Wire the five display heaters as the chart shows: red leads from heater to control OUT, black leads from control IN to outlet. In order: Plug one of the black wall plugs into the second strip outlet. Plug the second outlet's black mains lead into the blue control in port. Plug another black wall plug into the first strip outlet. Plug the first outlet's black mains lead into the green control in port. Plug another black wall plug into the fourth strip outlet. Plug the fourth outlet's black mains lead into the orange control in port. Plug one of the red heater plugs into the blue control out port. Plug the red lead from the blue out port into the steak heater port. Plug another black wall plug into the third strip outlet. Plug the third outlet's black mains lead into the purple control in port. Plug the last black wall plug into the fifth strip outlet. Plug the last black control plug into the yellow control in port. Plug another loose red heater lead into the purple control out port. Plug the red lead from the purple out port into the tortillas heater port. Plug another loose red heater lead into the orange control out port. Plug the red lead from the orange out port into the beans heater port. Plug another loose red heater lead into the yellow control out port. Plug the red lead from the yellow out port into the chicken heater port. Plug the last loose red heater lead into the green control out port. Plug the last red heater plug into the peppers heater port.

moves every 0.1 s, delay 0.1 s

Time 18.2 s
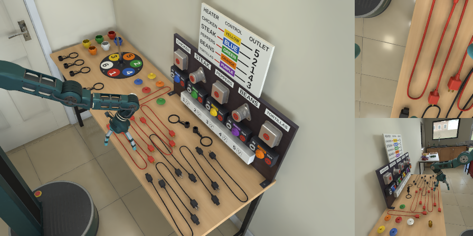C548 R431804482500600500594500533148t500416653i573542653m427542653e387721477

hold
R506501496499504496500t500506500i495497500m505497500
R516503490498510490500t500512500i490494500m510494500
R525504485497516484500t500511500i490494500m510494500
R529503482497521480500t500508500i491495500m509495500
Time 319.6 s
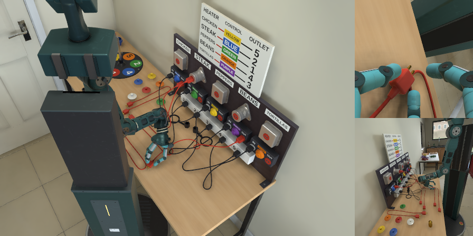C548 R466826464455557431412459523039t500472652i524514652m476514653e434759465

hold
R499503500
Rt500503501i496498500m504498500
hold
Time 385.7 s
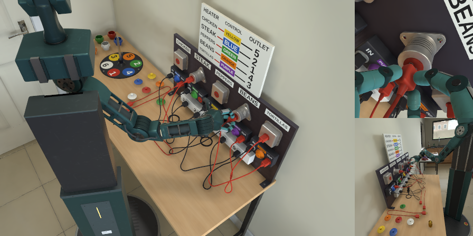C548 R558756473578539549563455436023t500473650i508504650m479512651e460740443

R492503494500496499500
Rt500503501
R501500502t500501500i500500499m503498499
Ri499500500m501500500
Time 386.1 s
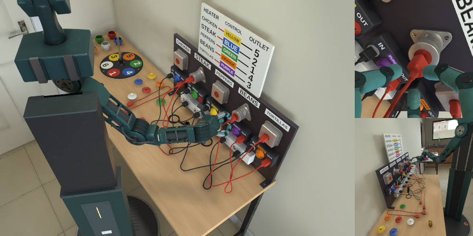C548 R555757471575538553566454440033t500474652i520512653m478513652e459741441

Rt500505500i496498500m505497500
Rt500511500m509495500
Rt500511500i496498500m506497500
Rt500505500i496498500m504498500
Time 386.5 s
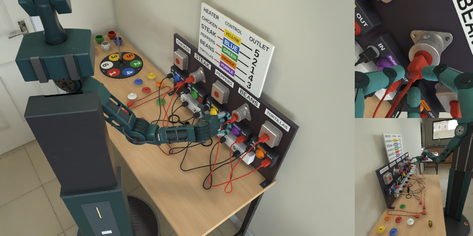C548 R555757471575538553566454440021t500482652i517510652m485509652e459741442

Rt500503500i496498500m503499500
Rt500502499i498499499m502499499
Rt500501500i499500500m501500500
Rt500501499i498499499m502499499
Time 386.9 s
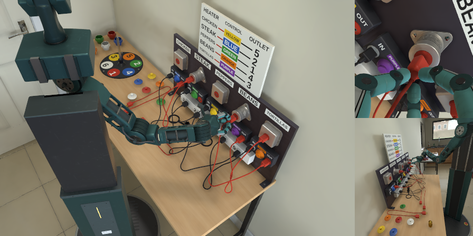C548 R555757471575538553566454440013t500486652i514508652m487507652e459741442

R504499503t500504499i494497498m505497498
R510498507t500507497i490494495m509495495
R512498509t500507497i491495495m509495495
R511499510i496497498
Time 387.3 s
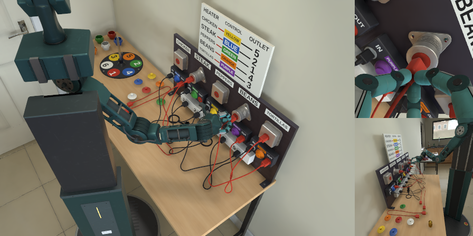C548 R557756472575539553566454440006t500487652i508505649m489506651e461739442

R512500511i497498499
R514501512t500503499i499499500m505497498
R514500513
hold
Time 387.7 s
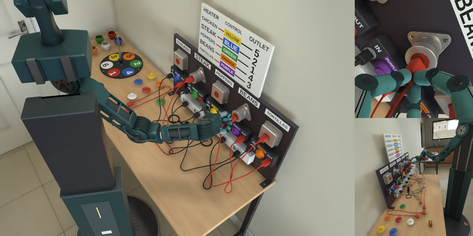C548 R557756473575539553566454440007t500487652i508505649m489507651e463738443

R512500512500499499500
R510500509t500504498
R509500508
R506501506
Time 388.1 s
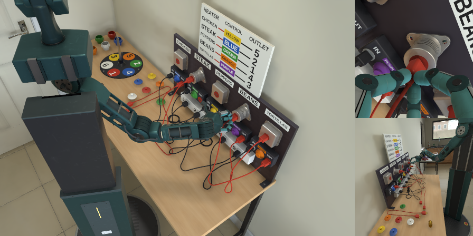C548 R558756473575539553566454441007t500487652i508505650m489507650e463738443

hold
R506501506
hold
R506501505
Rm505497499
R503500503500500500500t500501500m502499500
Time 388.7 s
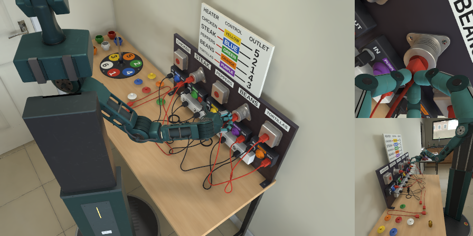C548 R558756473575539553566454441007t500487652i508505650m489507650e463738443

R498499499t500499500i501500500m499500500
R494493496t500499500
R491487493t500498499i502501500m498501499
R487481491t500496500i504502501m497502500
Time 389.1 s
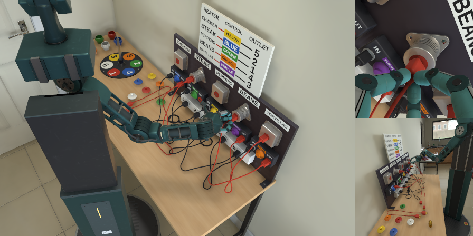C548 R557755473575539553566454441008t500486652i508505650m488507651e461739442

R485479490t500490501i511506502m491505502
R489485493t500488501i514508502m489506502
R496494497
Ri507504501
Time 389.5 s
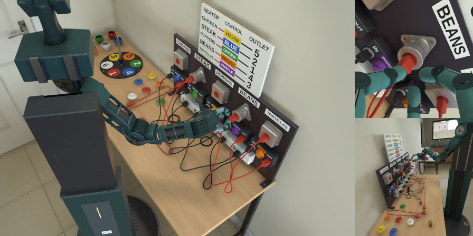C548 R551747469575539553566454441031t500475652i520511652m479512652e460740440

Rt500498500
hold
R488503496499500496500
R472509491497500492500
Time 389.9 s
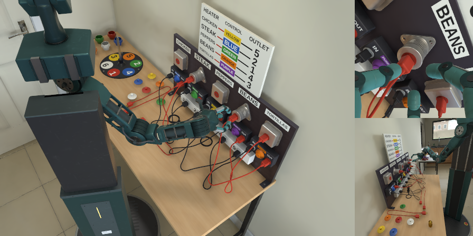C548 R552747469575539553566453441039t500472652i524514652m476514652e458742440

R459521494493498490500
R454533503489495490500
R456541512487492492500
R460544517487490495500
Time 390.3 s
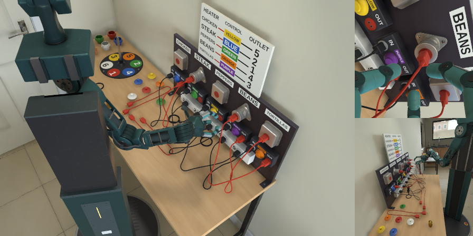C548 R537755467578534552561440448039t500472652i524514652m476514652e443751442

R462545519487488498500
R463544520486487500500
R467538517488488500500
R473529512490491500500
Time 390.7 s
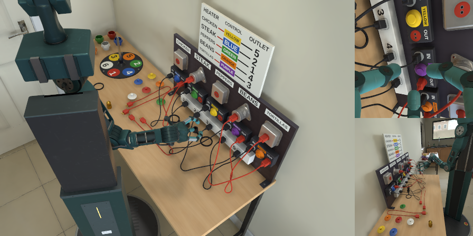C548 R518777476569543558565428475039t500472652i524514652m476514652e425758449

R483517507494494500500
R493507503
hold
R501500500500500501500
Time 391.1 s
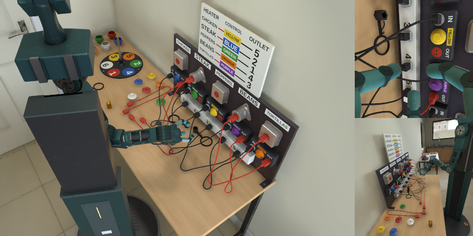C548 R512783478565546560566427485039t500472652i524514652m476514652e422759449

hold
hold
B506500495
B519500484
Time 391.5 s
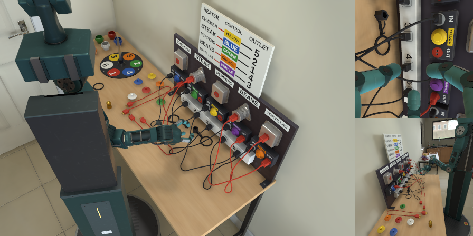C548 R512783478565547560567427485039t500472652i524514652m476514652e422758449

R500500501 B535499470
B547498459
R500501506499501500500 B553498456
B550498460
